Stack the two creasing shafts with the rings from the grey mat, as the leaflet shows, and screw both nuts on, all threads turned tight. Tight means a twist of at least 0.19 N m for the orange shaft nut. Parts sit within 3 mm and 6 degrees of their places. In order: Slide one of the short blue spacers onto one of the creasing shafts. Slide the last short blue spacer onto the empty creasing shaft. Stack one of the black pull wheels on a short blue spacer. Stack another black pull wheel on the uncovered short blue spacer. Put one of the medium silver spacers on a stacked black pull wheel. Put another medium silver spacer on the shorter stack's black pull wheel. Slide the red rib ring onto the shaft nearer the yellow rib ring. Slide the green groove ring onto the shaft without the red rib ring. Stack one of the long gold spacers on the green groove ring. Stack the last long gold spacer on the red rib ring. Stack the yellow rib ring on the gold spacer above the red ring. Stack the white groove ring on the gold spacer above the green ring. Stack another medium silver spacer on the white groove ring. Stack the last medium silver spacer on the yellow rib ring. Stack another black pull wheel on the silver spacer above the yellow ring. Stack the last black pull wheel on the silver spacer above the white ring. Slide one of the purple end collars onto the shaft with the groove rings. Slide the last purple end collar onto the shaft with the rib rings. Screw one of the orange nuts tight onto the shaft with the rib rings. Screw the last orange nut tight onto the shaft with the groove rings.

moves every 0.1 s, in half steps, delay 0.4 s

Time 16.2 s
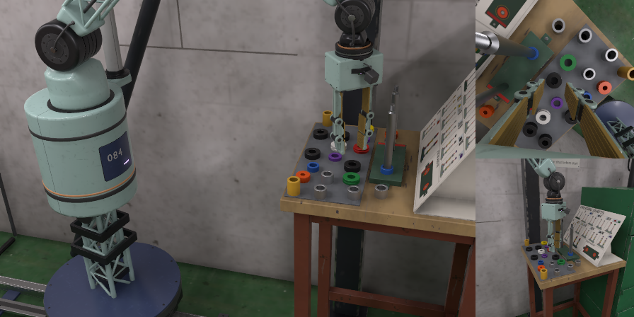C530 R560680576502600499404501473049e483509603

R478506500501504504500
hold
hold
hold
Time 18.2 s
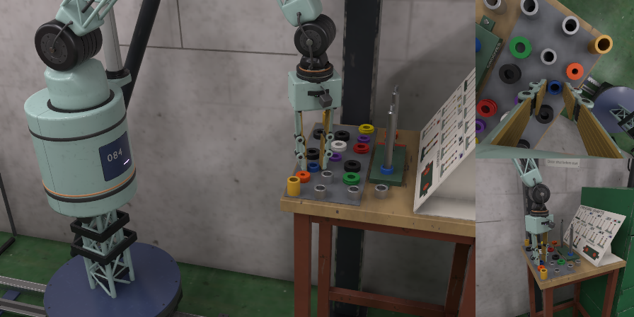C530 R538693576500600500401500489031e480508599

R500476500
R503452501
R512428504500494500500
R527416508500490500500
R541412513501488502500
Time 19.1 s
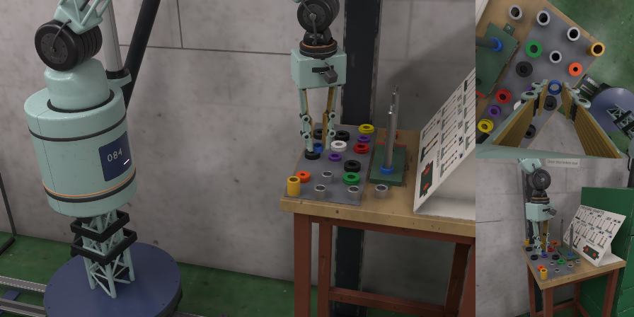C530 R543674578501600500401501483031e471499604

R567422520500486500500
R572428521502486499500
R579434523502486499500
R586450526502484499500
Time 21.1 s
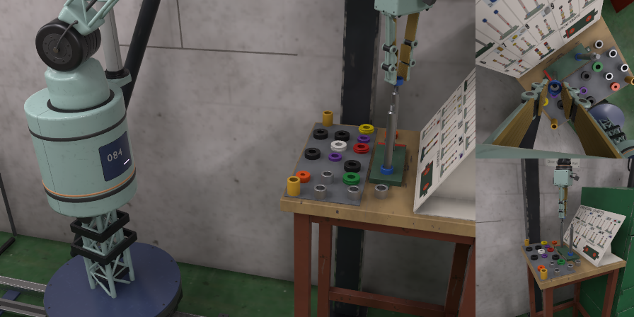C530 R594642592500600501412500452031e487510615

R500584500
R500594500
R500598500499500498500
R500596500
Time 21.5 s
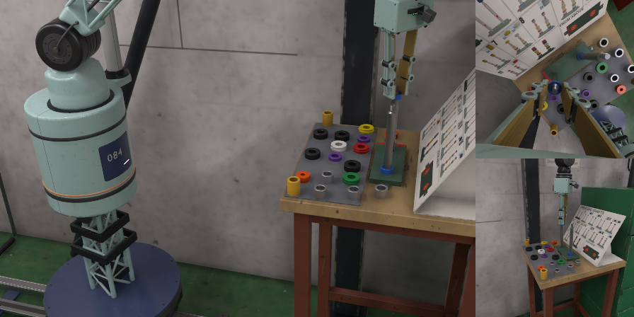C530 R594653592500600501412500452031e491514615

R498588501
R498576501
R500554500
R500534500
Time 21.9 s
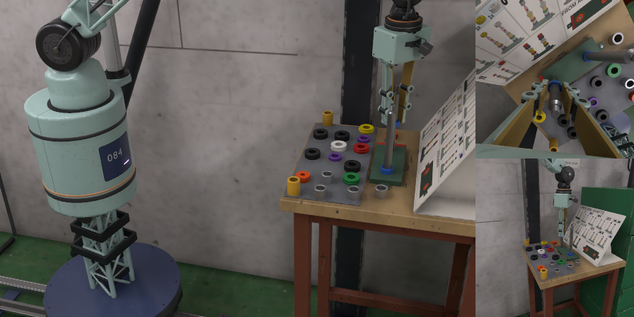C530 R594676592500600500412500452031e499525613

R498514501
hold
hold
hold
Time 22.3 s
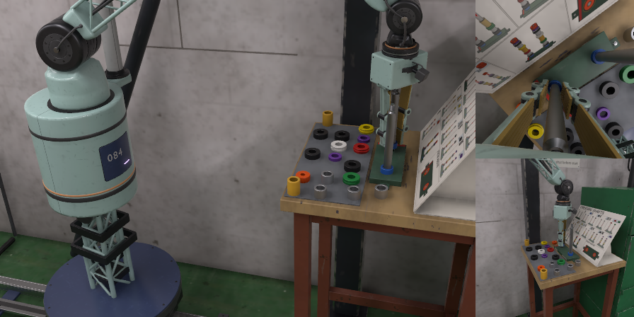C530 R594689592500600500412500452031e504531612

R500500500
R500500500500500500528
hold
R500500500
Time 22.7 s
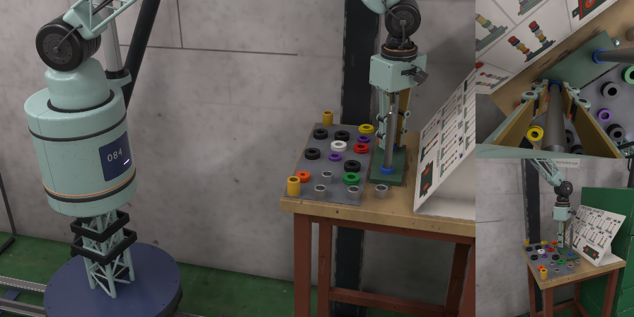C530 R593690592500600500412500452031e504531612

hold
hold
hold
R499498503
R491484518
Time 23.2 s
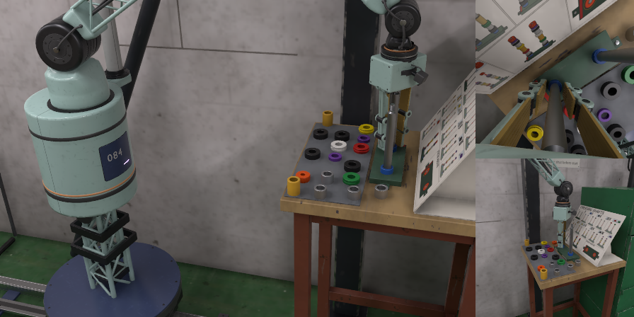C530 R593690592500600500412500452054e504531612

R479470536
R460458554500498500500
R441458562
R421470562499498503500
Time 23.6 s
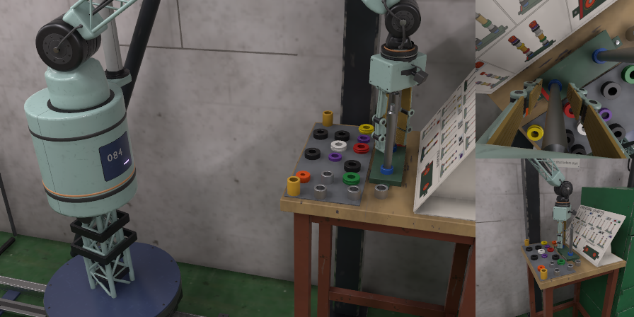C530 R593689594500600500412500452059e503529613

R409484558
R404498554502496503500
R400504549502496503500
R404510547
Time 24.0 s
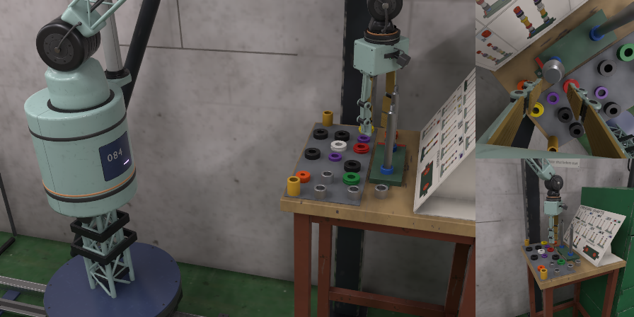C530 R583681605501600500413501451059e497520619

R414512545501498504500
R435510533
R457508522503498505500
R480504509
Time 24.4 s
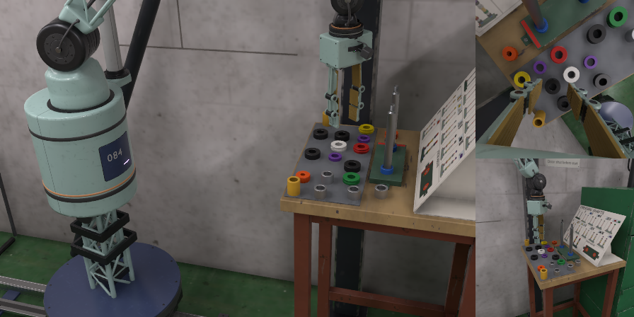C530 R560681618502600499414501449059e484505627

R494502502
hold
hold
R500518500
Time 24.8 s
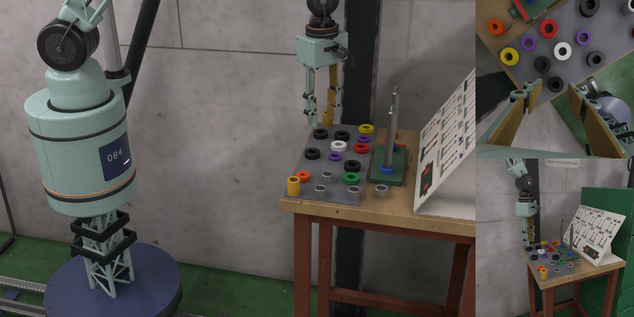C530 R550683623502600500414501448059e481502630

R498534501
R500544500
R500540500
R500532500
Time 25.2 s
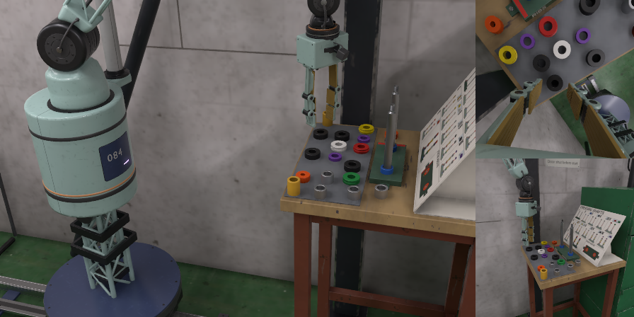C530 R550683623500600500414500448059e481502630

R500520500
R500508500
R500502500
hold
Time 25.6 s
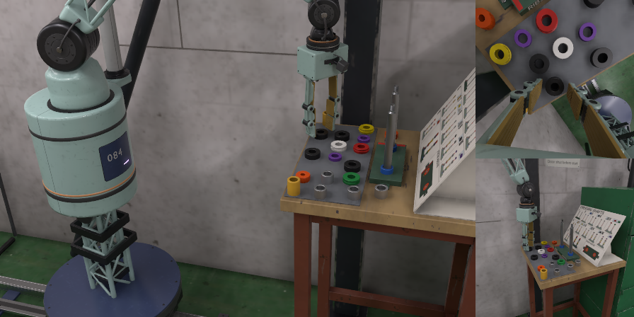C530 R550693623500600501414500448059e487508629

R500500500500500500478
hold
hold
hold
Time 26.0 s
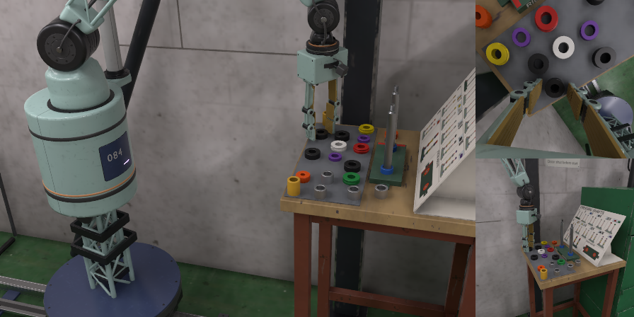C530 R549694623500600501414500448059e488509629

hold
hold
R500488500
R500466500
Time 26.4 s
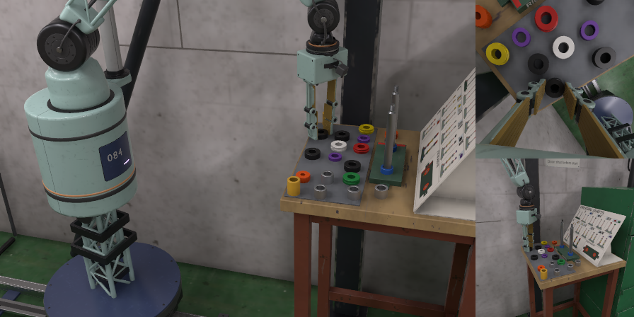C530 R549694623500600501414500448042e488509629

R505440497500498500500
R515422490498496501500
R526414482499492503500
R538414474499490503500
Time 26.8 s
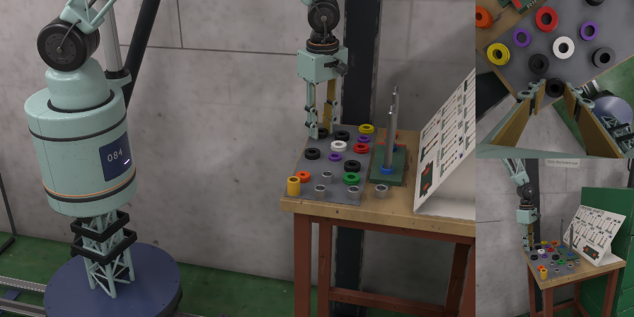C530 R550692623500600501414500448042e487508629

R546416468501490502500
R548418467500490500500
R549420466500490500500
R551420465499492498500
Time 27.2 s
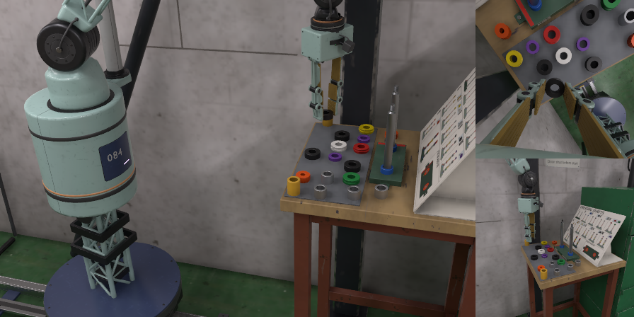C530 R555673619500600500417500444042e478499629

R556424461499492498500
R559430459500490500500
R568442453498490501500
R574456449499490498500
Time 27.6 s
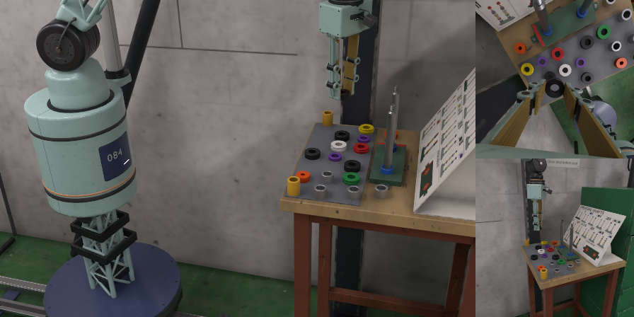C530 R564657613500600501421500438042e475497626

R576472448499490498500
R574490449499490498500
R564504459499492498500
R544508469
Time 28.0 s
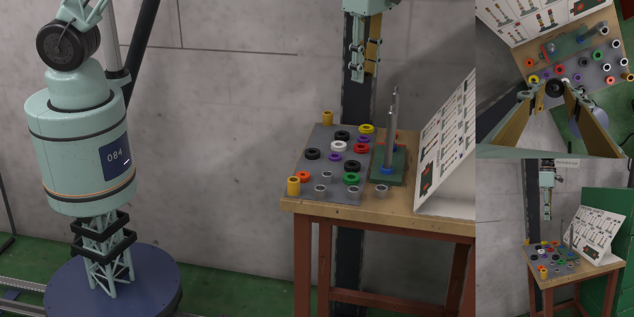C530 R577642604499600501426500433042e476499623

R526506482
R512504492
hold
R500502500499498498500
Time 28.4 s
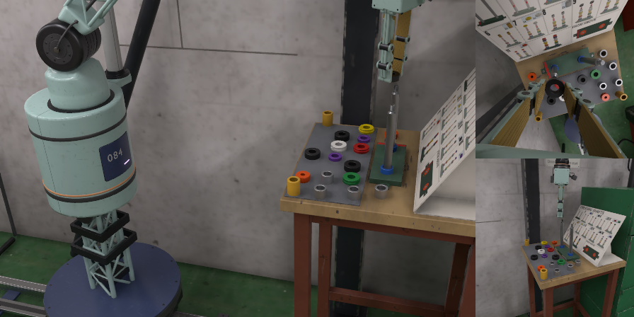C530 R592640593498600501430499428042e487510616

hold
hold
R501516502
R501532502
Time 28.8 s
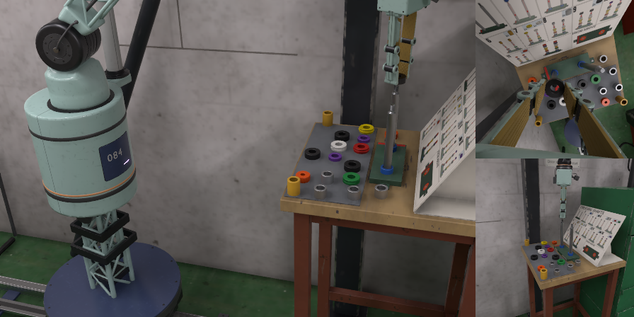C530 R593641592500600500431500428042e487510616

R500542500
R500540500
R500548500
R500560500
